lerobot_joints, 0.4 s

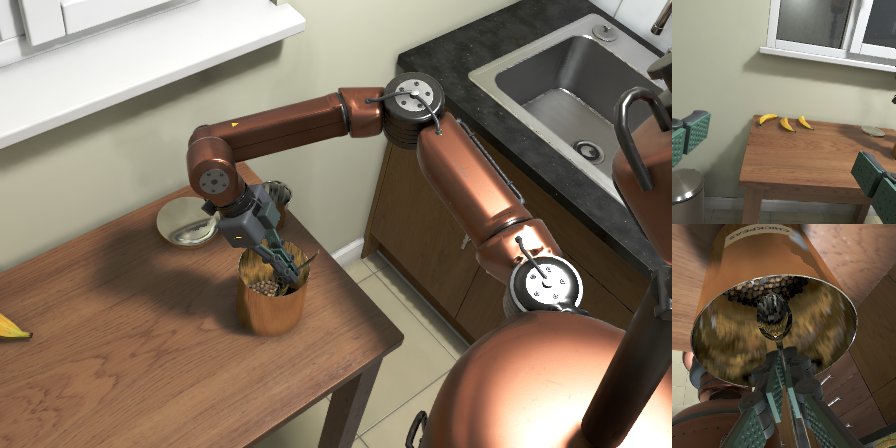R joints 88 73 -86 82 -64 107 30, 488 -343 892, -55 1 -84, -6 -100 2, 5. L joints 4 52 38 94 -57 70 -66, 539 475 1065, 71 -70 -7, -71 -70 -12, 138. Torso joints 282. Camera 392 465 2034, 2 -64 -77, -97 -19 13
{"right_j1.pos": 88.0, "right_j2.pos": 73.5, "right_j3.pos": -86.1, "right_j4.pos": 82.2, "right_j5.pos": -64.3, "right_j6.pos": 106.7, "right_j7.pos": 30.0, "right_grip.pos": 4, "left_j1.pos": 3.6, "left_j2.pos": 52.0, "left_j3.pos": 38.2, "left_j4.pos": 94.0, "left_j5.pos": -57.0, "left_j6.pos": 70.4, "left_j7.pos": -65.9, "left_grip.pos": 100, "t1.pos": 282.0}

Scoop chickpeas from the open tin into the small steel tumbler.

{"right_j1.pos": 84.5, "right_j2.pos": 69.5, "right_j3.pos": -87.5, "right_j4.pos": 77.3, "right_j5.pos": -65.1, "right_j6.pos": 105.7, "right_j7.pos": 27.4, "right_grip.pos": 0, "left_j1.pos": 3.6, "left_j2.pos": 52.0, "left_j3.pos": 38.2, "left_j4.pos": 93.9, "left_j5.pos": -56.9, "left_j6.pos": 70.5, "left_j7.pos": -66.0, "left_grip.pos": 100, "t1.pos": 282.1}
